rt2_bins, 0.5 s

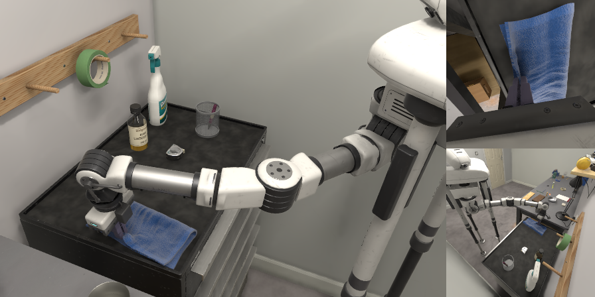R 497 614 28, 8 -16 -98, 47 -86 18, 4. Camera -157 828 754, 64 -50 -58, -59 -81 5

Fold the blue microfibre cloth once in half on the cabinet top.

0 128 128 128 128 128 128 154
